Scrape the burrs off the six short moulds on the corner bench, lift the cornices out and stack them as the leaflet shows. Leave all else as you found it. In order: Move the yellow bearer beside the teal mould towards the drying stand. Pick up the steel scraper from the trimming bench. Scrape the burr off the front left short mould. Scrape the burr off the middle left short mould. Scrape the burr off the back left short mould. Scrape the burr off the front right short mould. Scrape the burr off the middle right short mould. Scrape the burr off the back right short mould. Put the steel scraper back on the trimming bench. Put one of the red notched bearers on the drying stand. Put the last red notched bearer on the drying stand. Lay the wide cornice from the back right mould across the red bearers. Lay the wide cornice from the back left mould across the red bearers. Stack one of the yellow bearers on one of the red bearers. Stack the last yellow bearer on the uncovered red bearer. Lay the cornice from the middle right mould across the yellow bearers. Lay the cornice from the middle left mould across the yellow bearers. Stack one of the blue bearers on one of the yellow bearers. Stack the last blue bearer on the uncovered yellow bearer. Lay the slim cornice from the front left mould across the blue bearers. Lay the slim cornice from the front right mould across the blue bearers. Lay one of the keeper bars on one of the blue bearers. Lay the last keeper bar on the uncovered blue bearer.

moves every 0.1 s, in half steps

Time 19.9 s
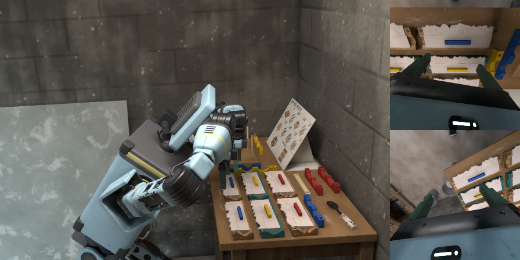C519 R520662587500600500519500598110e486634524 L539687676500600499517500598110e524647751

hold
R500496500 L500496500
R499488501e516510501 L500488500e507506498
R499478501e524512504 L500478500e510504495
R500470500e523502505 L500470500e507494496
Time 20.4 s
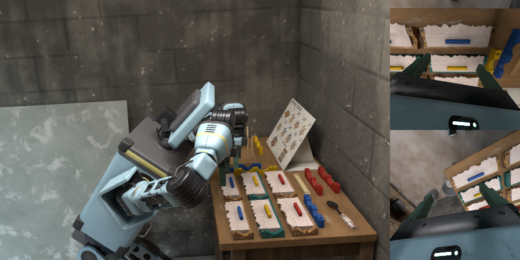C519 R520658587500600500519500598110e489636525 L539684676500600499517501599110e525647751

R500460500e519492507 L500460500e505484494
R500450500e513478510 L500450500e504478493
R500450500500500500500e504468507 L499450501501500499500e504476493
R499454501e496460504 L500454500e503472494
R499456501e494458503 L500458500e501470496
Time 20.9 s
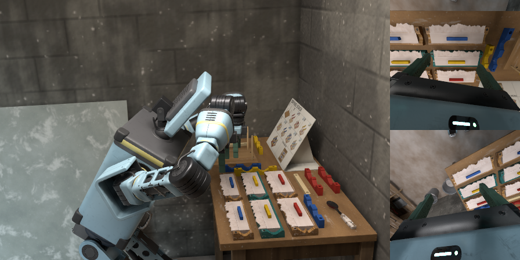C519 R519645587500600500519500598110e491629527 L538671676501600500517500599110e526641749

R500458500499500499500e494458503 L500458500e500470497
R500458500e493458502 L500456500e498468496
R500460500e493460502 L499460499e497468497
R499462499e493462502 L499462499499500499500e497470497
R499462499e494464500 L500462500e497472497
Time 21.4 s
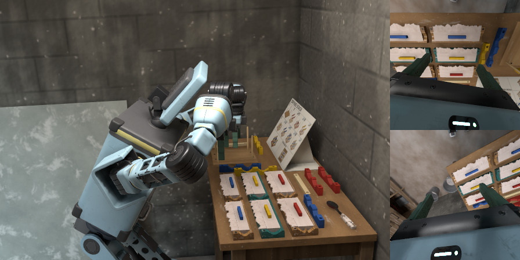C519 R519634587501600500519500598110e490617528 L538659676501600499517501599110e526632748

R500458500501500499500e493460502 L500458500e497466497
R500458500e493458502 L500458500e494462497
R499458501e492456503 L499458501e494462497
R499458501e490456505 L499456501e493462499
R500464500e493464504 L500464500e494468497
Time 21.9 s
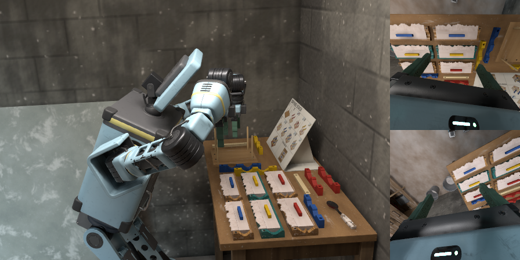C519 R519622587501600500519500598110e487606528 L538647677501600499517501599110e524622747

R500466500e493466504 L500466500e494468497
R500466500499500499500e492466503 L500468500e491468497
R497464500e490464505 L499464501e490466496
R499460501e487458505 L500460500e487462496
R500460500e485458508 L500460500e486462495
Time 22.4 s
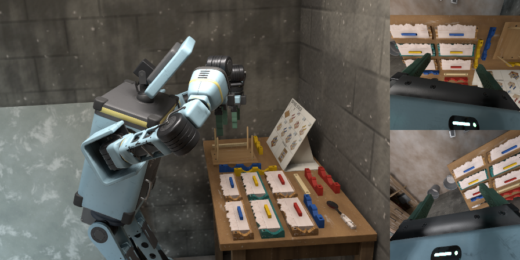C519 R519612587502600499519500598110e485596530 L538637677501600499517501599110e522613747

R503464500e482460508 L500464500e483464495
R503474500501500501500e479462508 L501474499e480468495
R504486498e483474506 L501486499e486482495
R506498497500500503500e493490504 L503498500500500503500e496500493
R506506500 L503508500e504512493
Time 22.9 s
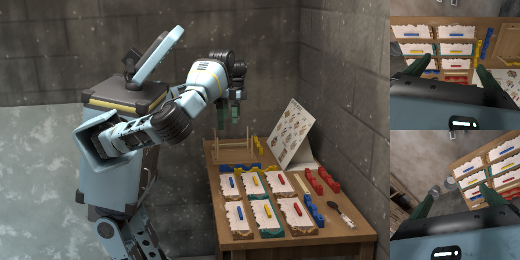C519 R520608587499600500518500598110e481588531 L538633676499600499517501599110e518608745

hold
hold
hold
hold
R500512492510508504460e487506482
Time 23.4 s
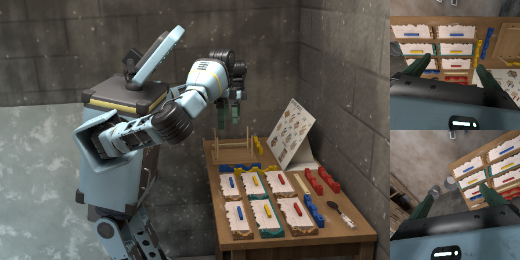C519 R520608587500600501519499598110e481588532 L538633676500600499517501599110e518608745

R502526486523514508460e474512464
R501530482529518511460e466516457
R498530482529518511460e466520457
R498530484530520509460e468528458 L500496500
R498534487530520512470e469538460 L499498499
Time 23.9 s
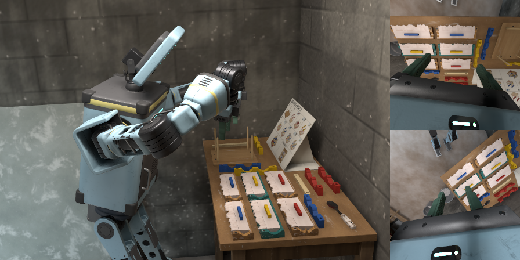C519 R520617583493596528537476590041e473594521 L538633676500600499517501599110e519609745

R497528489529520511500e469538463 L495480482499500499500e501472490
R495530490529520511500 L490466461496498499500e501446479
R494530492529522511500 L484450438493496499500e499426469
R494526492530522509500e467548468 L479434423491494497500e495408456
R494528495530522512500 L476432417491494497500e496418446
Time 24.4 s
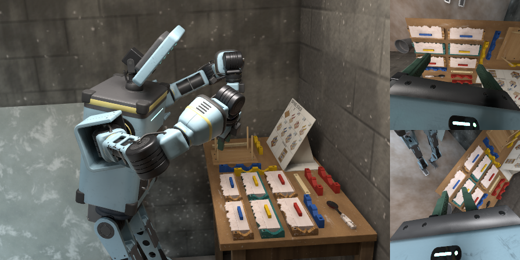C519 R519626581492583555557458571033e464605512 L535621662501600494514506599110e518593738

R494526497529522511500 L479430417490494496500e500438439
R496524499527522509500 L479430417489494497500e500450436
R496524502529522511500 L478432419489496497500
R499520504529522511500 L478428419490496496500
R500522506527524512500 L478434419491496497500
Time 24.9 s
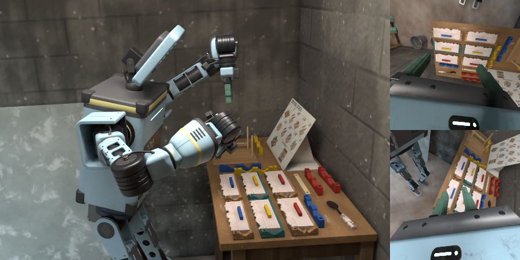C519 R518632581499565576574449545033e454614506 L528602639504599485509514599110e517578720

R503520506527524512500 L478432419490494496500
R504518507526524511500 L479432420490494496500
R505518510524524512500 L478430419490496496500
R506518511524526512500 L478432419490496496500e467458427
R510516512524526512500 L479436423490496496500e463460432
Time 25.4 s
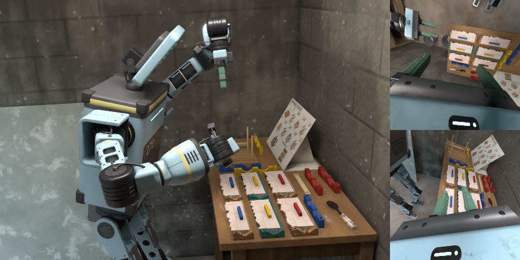C519 R520637584513546588586451513033e445621502 L522583617508597477505523597110e511567699

R513516512524526512500 L483442431490496496500
R515514514524526512500 L486456448
R516518515523526514500 L492474468496498499500
R519516515523526514500 L498486484
R520514514522528512500 L500494497
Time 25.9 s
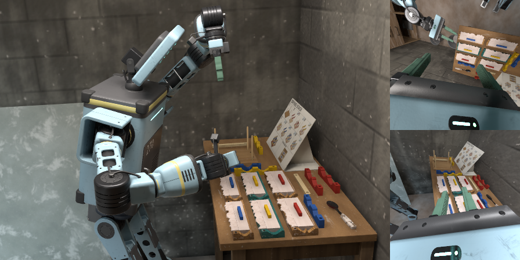C519 R524642588531528591591463481033e440625502 L520575607510596473503527596110e504562687

R520516514522528515500
R520516514522526515500
R523516514520526516500
R523514514520526516500
R522514512520526516500
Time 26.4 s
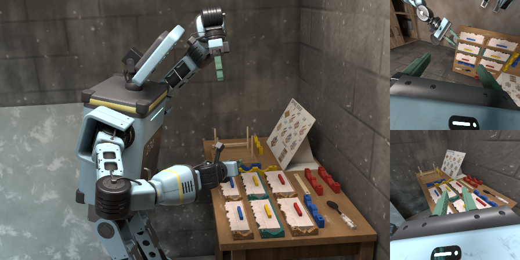C519 R530646591550516585586483453033e439629502 L520575607510596473504527596110e504562687

R523516511520526516500
R524516509520526519500
R523514508520526519500
R523514508520524519500
R523514505520524519500
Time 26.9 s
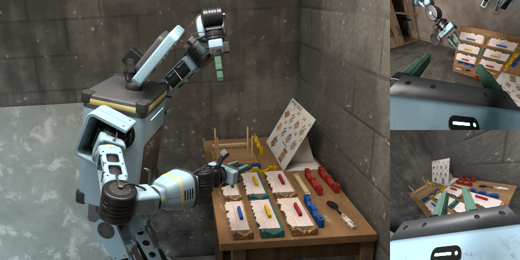C519 R537650593567511574573509433033e442634503 L520575607510596473504527596110e504562687

R523514505519524521500
R523516502519524521500
R523516502518524522500e517520508
R523518502516524524500e519518509
R520520502516524524500e523510511
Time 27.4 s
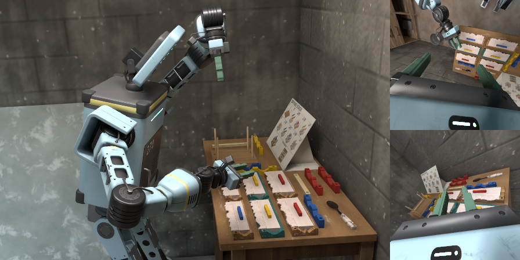C519 R543655594579514559552535422033e447638506 L520575607510596473504527596110e504562687

R521518501515522525500e524502509
R520522499513522527500e529500511
R517522500511522527500e529498511
R514522500508522527500
R511524500505522530500
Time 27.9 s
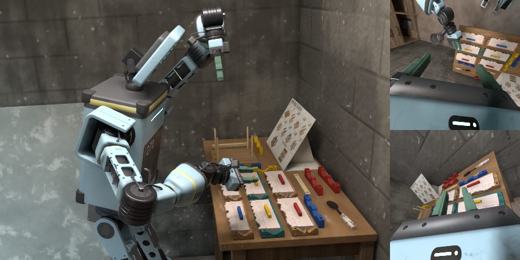C519 R548661594585529544524553419033e454638509 L520575607510596473504527596110e504562687

R508522500504520528500
R504524498502520530500
R499526499501520531500
R494526500498518531500
R492528500497518533500
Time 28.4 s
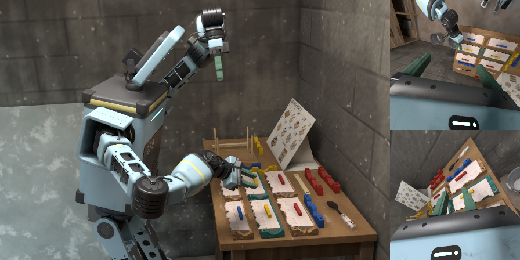C519 R548668594580553529492557418033e463636512 L520575607510596473504527596110e504562687

R486530500497516533500
R480534501494514533500
R476536499492514534500
R472538501492514534500
R467540499491514533500
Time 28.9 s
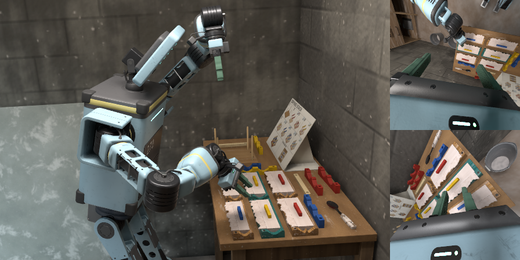C519 R542678594562577516464546419033e471633517 L520575607510596473504527596110e504562687

R466540498490512534500
R465538500490512534500
R462538500488512533500
R460538498487512534500
R458538498488510536500
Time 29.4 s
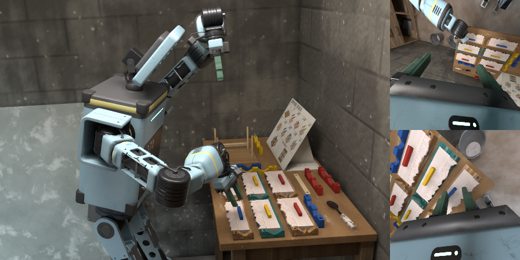C519 R531688594535594501444522420033e478634523 L520575607510596473504527596110e504562687

R456536500490510534500
R453536500487510534500
R455532498487510531500e522502526
R472520501492506520500
hold
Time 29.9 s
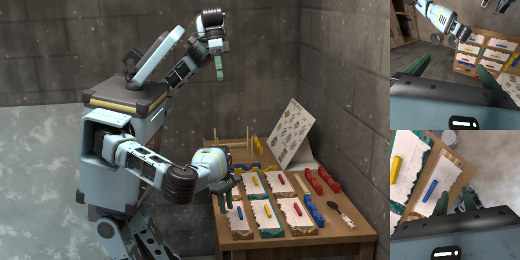C519 R521696594511599491435500424033e484635529 L520575607510596473504527596110e504562687

hold
hold
hold
L500500500 B502502506
B506506516
R501500501 B510511528
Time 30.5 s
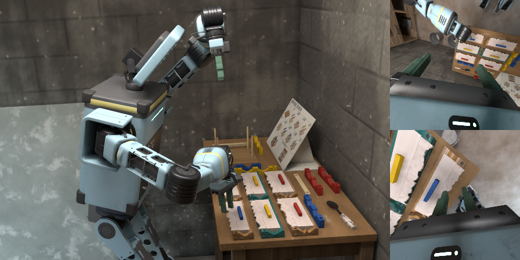C519 R523696596511599492437500423033e487635531 L521574609511596473502527596110e504562689

B514516540
B517520550
B520523558
B522525564
B524528570
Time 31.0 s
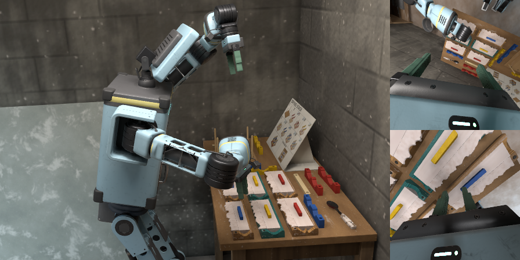C519 R542696626512599494453500412033e520635555 L538575638515596476483527595110e505562713

B525530575
B526531577
B526531577
B525530575
B524528572
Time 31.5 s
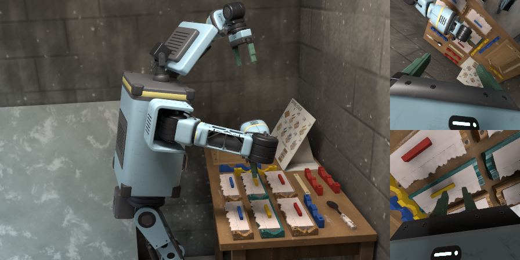C519 R559696674513599497480500402033e557635600 L551575685522596481456527586110e499562747

B523526567
B521524560
B518521552
B514516542
B510512531
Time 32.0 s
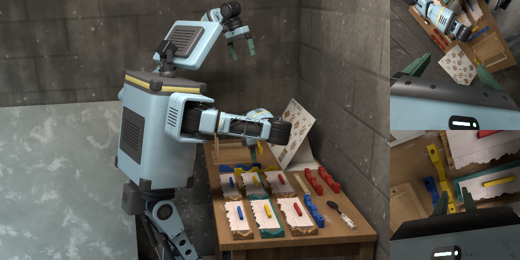C519 R562696713514599500502500400033e576635639 L552575722525596486439527574110e487562771

B507507520
B503503509
hold
hold
hold
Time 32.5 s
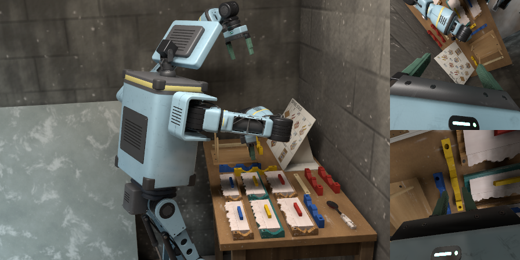C519 R561696719514599501505500400033e579635646 L551575727526596487436527572110e485562774

hold
hold
R501502501
R503506500
R503510500
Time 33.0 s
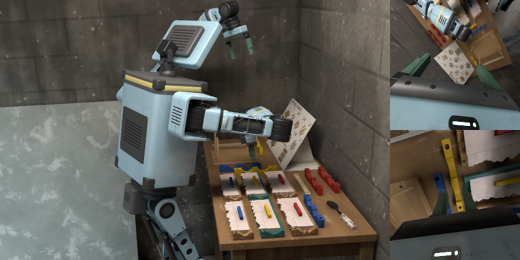C519 R562697719514599501506500400033e579635646 L551575727526596487436527572110e485562774

R503512500
R501510501
R501510501500502500500
R504512501
R504512501
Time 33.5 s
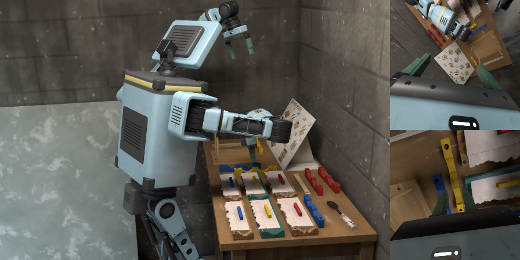C519 R562700719514599501505500400033e578637646 L551575727526596487436527572110e485562774

R501510501
R501510501
R503512500
R504512501
R504510501500502500500
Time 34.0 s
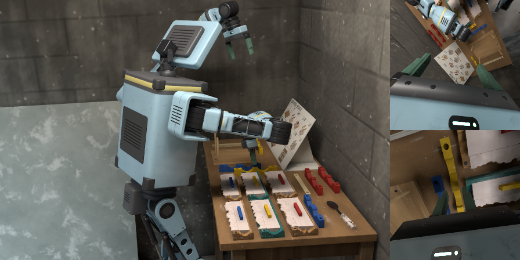C519 R563703719514599501505500400033e578638646 L551575727526596487436527572110e485562774

R501510501
R501510501
R501510501
R501512501
R503512500
